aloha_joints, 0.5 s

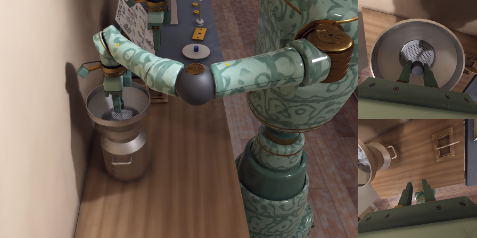R joints 102 34 -93 104 -113 100 44, 452 -108 345, 1 11 -99, -8 -99 -12, 26. L joints 90 18 -89 68 119 -106 82, 568 116 276, 1 1 -100, -1 -100 -1, 29. Torso joints 382. Base. Camera 414 947 987, -2 -73 -68, -100 3 0
[1.578, 0.323, -1.557, 1.182, 2.080, -1.855, 1.440, 0.26, 1.777, 0.596, -1.627, 1.823, -1.978, 1.738, 0.767, 0.23, 0.382, 0.000, 0.000, 0.000]

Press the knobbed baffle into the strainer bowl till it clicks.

[1.588, 0.338, -1.559, 1.207, 2.092, -1.863, 1.454, 0.50, 1.776, 0.596, -1.627, 1.824, -1.979, 1.737, 0.768, 0.23, 0.382, 0.000, 0.000, 0.000]
